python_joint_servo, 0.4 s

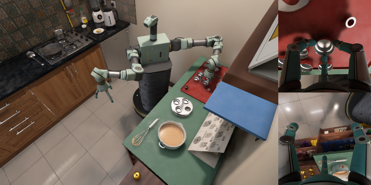R joints 98 -4 74 94 31 134 -52, 427 -484 188, 0 0 -100, 0 100 0, 142, tips 0 -82 147, 71 41 147, -71 41 147. L joints 114 82 -118 119 -121 101 -19, 359 436 40, 0 0 -100, 91 -40 0, 52, tips 0 33 146, 30 -18 146, -30 -17 146. Torso joints 245. Base. Camera 1181 -296 1069, -63 6 -77, 18 98 -6
right.servo_j([1.704, -0.075, 1.295, 1.641, 0.548, 2.339, -0.901])
right.gripper.move(0.142)
right.move_thumb(0.000, -0.082, 0.147)
right.move_index(0.071, 0.041, 0.147)
right.move_middle(-0.071, 0.041, 0.147)
left.servo_j([1.983, 1.435, -2.068, 2.085, -2.118, 1.768, -0.326])
left.gripper.move(0.052)
left.move_thumb(0.000, 0.033, 0.146)
left.move_index(0.030, -0.018, 0.146)
left.move_middle(-0.030, -0.017, 0.146)
torso.move(0.245)
base.move(0.000, 0.000, 0.000)

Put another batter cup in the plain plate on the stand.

right.servo_j([1.702, -0.075, 1.295, 1.641, 0.550, 2.338, -0.901])
left.servo_j([2.128, 1.367, -2.047, 2.061, -2.070, 1.928, -0.394])
left.gripper.move(0.038)
left.move_thumb(0.000, 0.025, 0.144)
left.move_index(0.020, -0.012, 0.143)
left.move_middle(-0.020, -0.011, 0.143)
